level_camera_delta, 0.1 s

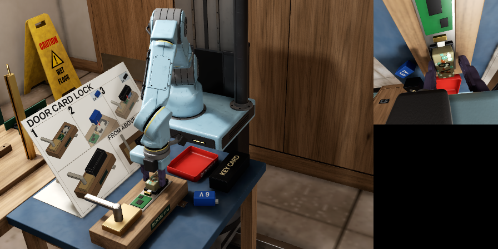R -120 774 1022, 0 100 0, -87 0 50, 41. Camera 1626, -3 51 86, 100 6 0

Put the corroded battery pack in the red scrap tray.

R500500500500500500464
